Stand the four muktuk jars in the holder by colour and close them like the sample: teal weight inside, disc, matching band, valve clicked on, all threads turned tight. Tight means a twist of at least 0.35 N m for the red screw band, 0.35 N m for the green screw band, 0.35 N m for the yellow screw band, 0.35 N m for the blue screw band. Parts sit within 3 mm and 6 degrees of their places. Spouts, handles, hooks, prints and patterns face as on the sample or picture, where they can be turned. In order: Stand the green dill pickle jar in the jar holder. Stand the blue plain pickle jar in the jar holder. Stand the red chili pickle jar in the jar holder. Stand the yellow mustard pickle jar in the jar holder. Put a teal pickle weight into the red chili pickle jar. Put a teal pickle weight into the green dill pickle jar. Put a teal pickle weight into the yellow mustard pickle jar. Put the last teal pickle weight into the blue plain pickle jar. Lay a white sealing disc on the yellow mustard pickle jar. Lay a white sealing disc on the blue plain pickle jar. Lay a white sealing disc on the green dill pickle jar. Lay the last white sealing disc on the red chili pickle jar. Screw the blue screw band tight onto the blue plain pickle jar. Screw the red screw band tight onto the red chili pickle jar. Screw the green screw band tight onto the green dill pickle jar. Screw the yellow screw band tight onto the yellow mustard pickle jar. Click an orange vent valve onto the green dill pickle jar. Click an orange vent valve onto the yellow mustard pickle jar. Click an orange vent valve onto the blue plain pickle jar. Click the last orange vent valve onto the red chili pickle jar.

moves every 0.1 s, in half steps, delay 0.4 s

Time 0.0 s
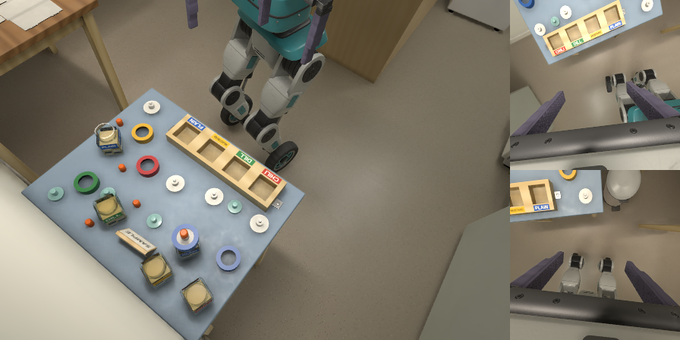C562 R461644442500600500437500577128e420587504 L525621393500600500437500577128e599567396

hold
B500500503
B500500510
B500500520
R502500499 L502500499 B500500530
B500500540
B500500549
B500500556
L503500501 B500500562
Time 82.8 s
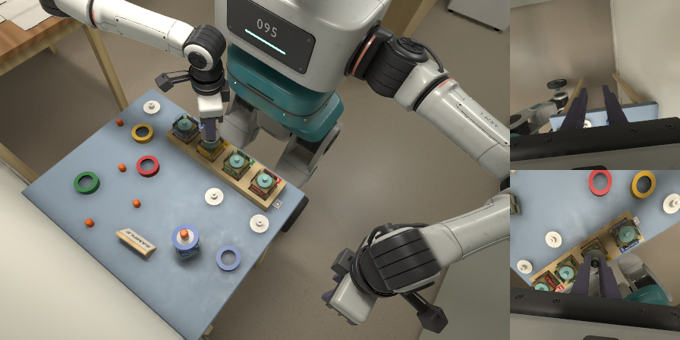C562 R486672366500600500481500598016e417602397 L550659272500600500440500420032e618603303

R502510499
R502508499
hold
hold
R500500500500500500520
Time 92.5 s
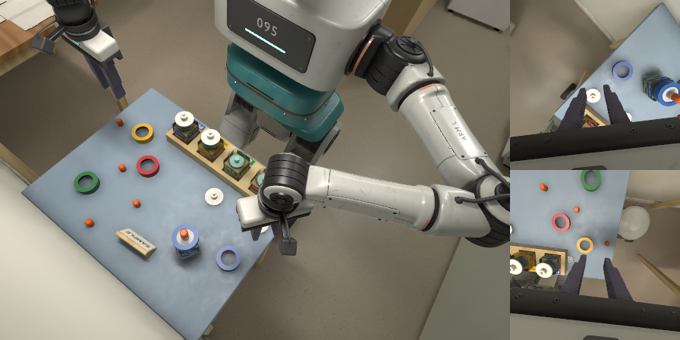C562 R425659385503600502421501561036e404606453 L518674305500600500403500476036e594603292

R442502507498500504500 L440528561500536500500
R471502503 L441530563501534502500
R490500499 L445530558501534502500
L458528542501536502500
L473524525501532502500
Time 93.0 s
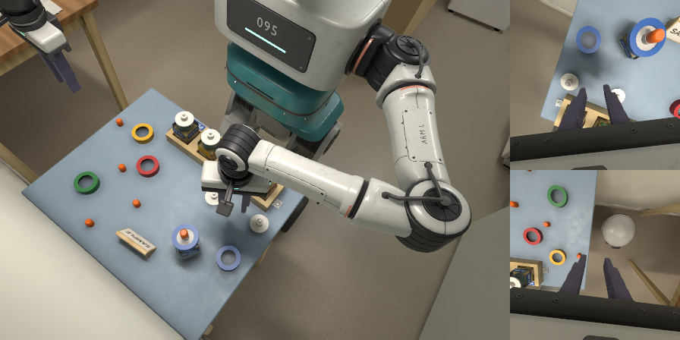C562 R399659389501600500421501562036e406608461 L501682323500600500401501510036e570605291

L489516512500520500500
L498506504
hold
hold
hold
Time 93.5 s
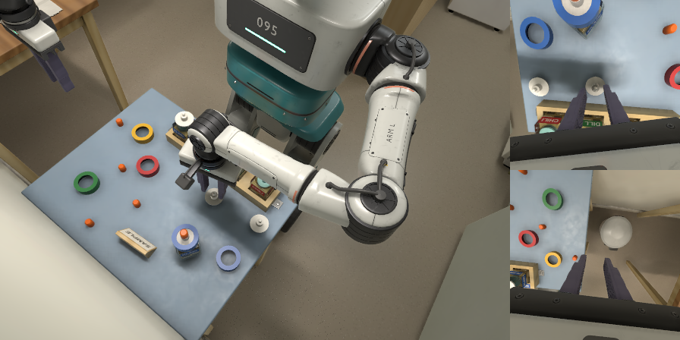C562 R396660389500600500421500561036e406608462 L489690335500600500409500540036e552610294

L500516500
L502534499
L502538499
L500532500
L500518500
L500506500
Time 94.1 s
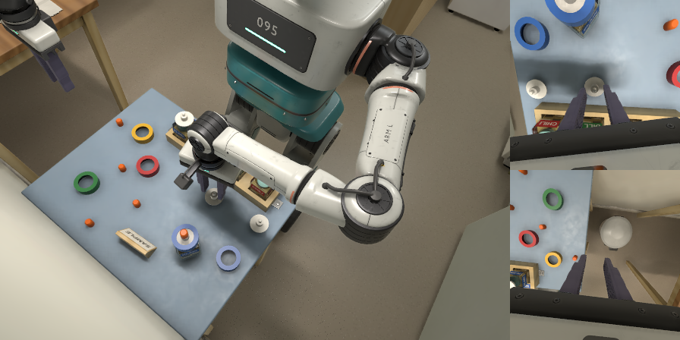C562 R397659389500600500421500561036e406608462 L489693335501600500409500542036e551611295

hold
L500500500499500503475
hold
L500500500500500500500
hold
hold
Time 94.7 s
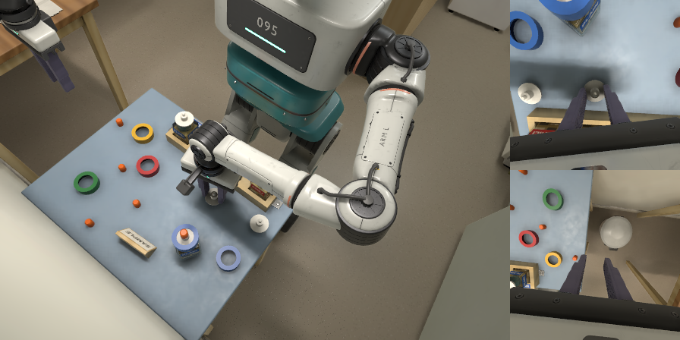C562 R397659389500600500421500561036e406608462 L489698335500600500409500542036e551615295

hold
L500500500500500500493
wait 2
L500478500
L500454500
L500432500
L501418502
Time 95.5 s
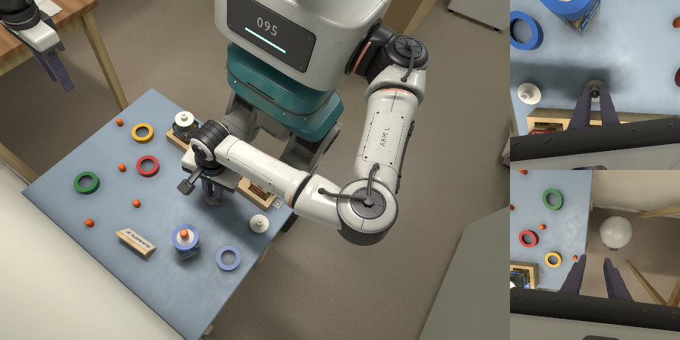C562 R397659389500600500421500561036e406608462 L489698335500600500409500542017e551615295

L508414509e503450501
L517418522e506448501
L531432540
L542450553
L547474560
